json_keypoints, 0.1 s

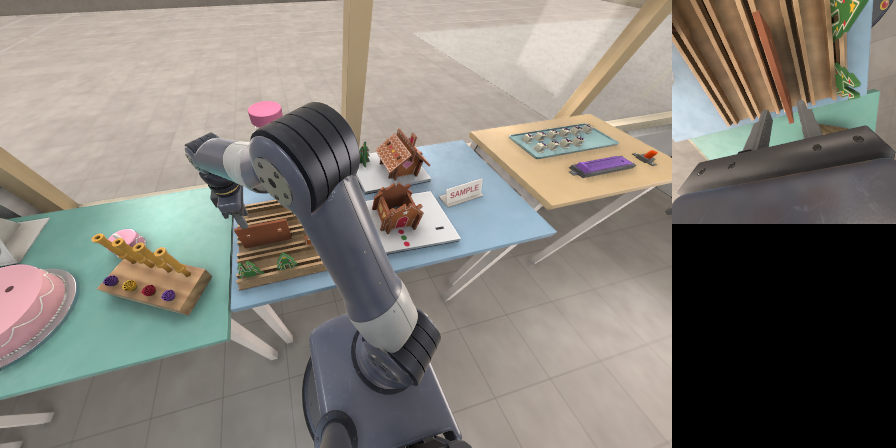R 473 301 154, 0 -1 -100, -100 -1 0, 38. Base. Head -14 53. Camera 13 137 668, 58 -15 -80, -24 -97 0
{"arm": {"points": [472.9, 301.2, 273.5, 502.1, 300.9, 153.6, 444.2, 300.2, 153.5]}, "base": [0.0, 0.0, 0.000], "head": [-0.243, 0.924]}

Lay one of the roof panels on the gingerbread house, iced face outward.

{"arm": {"points": [472.3, 300.9, 268.7, 501.6, 301.1, 148.8, 443.7, 300.4, 148.6]}, "base": [0.0, 0.1, 0.000]}
